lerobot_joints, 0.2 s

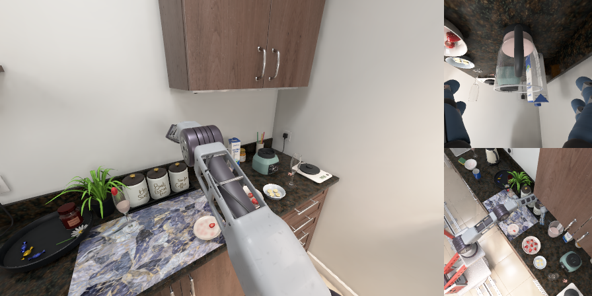R joints 3 63 44 -54 76 11, 989 -244 208, 0 -79 -62, 100 1 -1, 126, tips 18 -92 135, 18 91 135, -18 91 135, -18 -91 135. Torso joints 514. Base. Camera 231 142 611, 78 -48 -40, -52 -85 0
{"j1.pos": 3.4, "j2.pos": 63.4, "j3.pos": 44.1, "j4.pos": -53.8, "j5.pos": 76.5, "j6.pos": 11.2, "grip.pos": 100, "thumb_x.pos": 18.4, "thumb_y.pos": -91.9, "thumb_z.pos": 134.8, "index_x.pos": 18.4, "index_y.pos": 91.2, "index_z.pos": 134.9, "middle_x.pos": -18.4, "middle_y.pos": 91.2, "middle_z.pos": 134.9, "ring_x.pos": -18.4, "ring_y.pos": -91.2, "ring_z.pos": 134.9, "t1.pos": 514.3, "forward.pos": 0.0, "left.pos": 0.0, "turn_left.pos": 0.0}

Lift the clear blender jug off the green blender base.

{"j1.pos": 5.6, "j2.pos": 65.6, "j3.pos": 41.6, "j4.pos": -54.0, "j5.pos": 75.8, "j6.pos": 10.3, "grip.pos": 100, "thumb_x.pos": 18.4, "thumb_y.pos": -86.9, "thumb_z.pos": 138.8, "index_x.pos": 18.4, "index_y.pos": 86.8, "index_z.pos": 138.6, "middle_x.pos": -18.4, "middle_y.pos": 86.8, "middle_z.pos": 138.6, "ring_x.pos": -18.4, "ring_y.pos": -86.8, "ring_z.pos": 138.6, "t1.pos": 514.3, "forward.pos": 0.0, "left.pos": 0.1, "turn_left.pos": 0.0}
